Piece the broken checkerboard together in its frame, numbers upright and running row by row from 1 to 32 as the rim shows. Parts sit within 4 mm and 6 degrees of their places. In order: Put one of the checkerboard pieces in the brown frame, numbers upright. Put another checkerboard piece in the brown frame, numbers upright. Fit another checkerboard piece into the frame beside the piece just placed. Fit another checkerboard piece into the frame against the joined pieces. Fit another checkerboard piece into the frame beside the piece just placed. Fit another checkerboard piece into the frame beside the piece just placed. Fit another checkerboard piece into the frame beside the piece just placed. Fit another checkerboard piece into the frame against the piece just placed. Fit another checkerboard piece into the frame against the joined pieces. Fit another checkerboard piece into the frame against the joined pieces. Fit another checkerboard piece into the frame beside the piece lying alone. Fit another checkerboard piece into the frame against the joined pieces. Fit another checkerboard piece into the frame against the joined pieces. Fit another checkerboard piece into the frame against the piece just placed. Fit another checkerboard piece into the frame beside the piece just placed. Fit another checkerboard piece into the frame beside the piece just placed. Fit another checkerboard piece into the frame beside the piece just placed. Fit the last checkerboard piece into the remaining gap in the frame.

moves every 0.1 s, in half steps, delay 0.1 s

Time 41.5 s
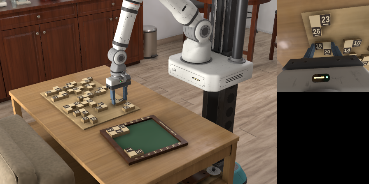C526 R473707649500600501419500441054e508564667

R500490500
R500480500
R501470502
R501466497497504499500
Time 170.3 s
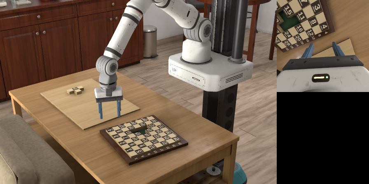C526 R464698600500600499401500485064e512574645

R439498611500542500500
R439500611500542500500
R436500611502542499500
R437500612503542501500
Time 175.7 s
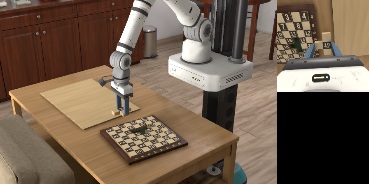C526 R481696603500600501450499586054e521566646

R574518409497502499500
R562520422497502499500
R542516447
R524512470500502500500
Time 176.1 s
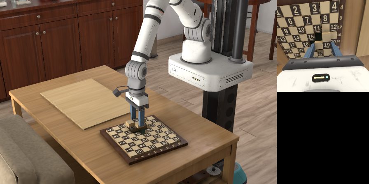C526 R495700585500600500451500587054e529571635

R510504489
hold
R500500500
hold
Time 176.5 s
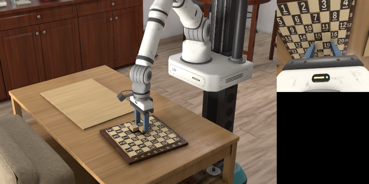C526 R499701581500600500452500588054e530572633

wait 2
R498502501
R498506501
R500508500
R500510500
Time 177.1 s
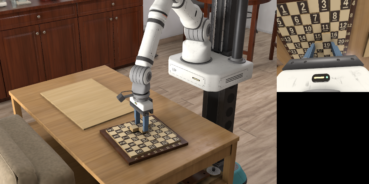C526 R498702581500600500452500588054e530573632

R500510500
R500510500
R500510500
R500508500
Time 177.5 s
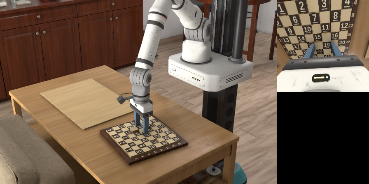C526 R498704581500600500452500588054e530574631

R500506500
hold
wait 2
R500500500500500500510
R500500500500500500507
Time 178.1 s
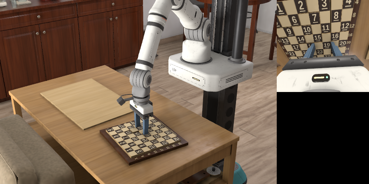C526 R498705580500600500452500588054e529575631

hold
hold
R501496502
R501492502
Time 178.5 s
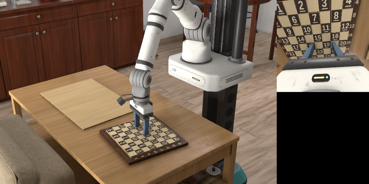C526 R498706580500600500452500588061e529575631

R500486500
R500478500
R502450503
R508406509
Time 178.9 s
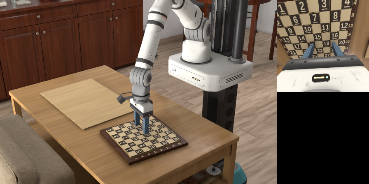C526 R498703581500600500452500588061e530574632

R521386525500500500540
R538400544500500500540
R554436565500500500540
R565466579500500500540
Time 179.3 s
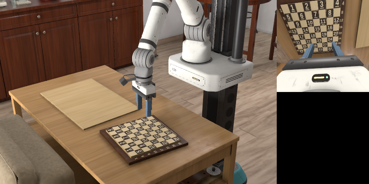C526 R502684585500600500452500588066e537560642

R572486589500500500534
R574496593
R570500586
R562500574
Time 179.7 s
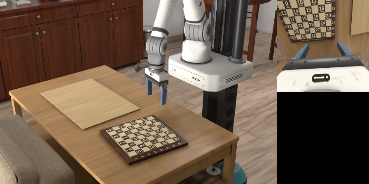C526 R516680602499600499452500588102e545549654

R547500558
R528500536
R514500517
R506500506
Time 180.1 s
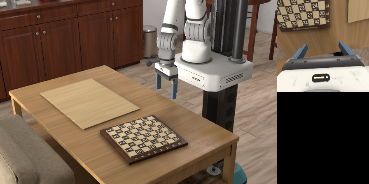C526 R526680614499600499452500588109e551544660

hold
hold
hold
hold
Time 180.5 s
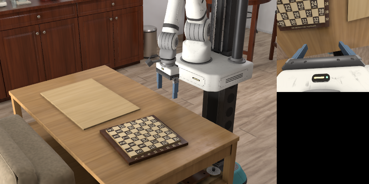C526 R527680615499600500452500588109e551544661

hold
hold
hold
hold
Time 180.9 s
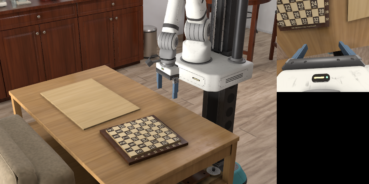C526 R527680615500600500452500588109e551544661

hold
hold
hold
hold
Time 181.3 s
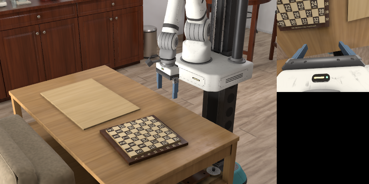C526 R527680615500600500452500588109e551544661

done
